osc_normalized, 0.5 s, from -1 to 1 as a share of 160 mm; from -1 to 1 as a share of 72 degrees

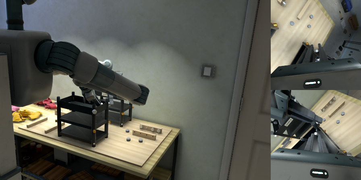R 555 -79 1026, 66 -4 -75, -61 -62 -50, 19. L 610 -131 1027, -35 -35 -87, -61 -62 50, 22. Base. Camera -626 -879 1511, 87 41 -26, 44 -90 5

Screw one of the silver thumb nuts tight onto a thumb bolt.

[0.057, -0.058, 0.001, 0.007, 0.000, 0.003, 1.00, 0.000, 0.000, 0.000, 0.000, 0.000, 0.000, 1.00, 0.000, 0.000, 0.000]
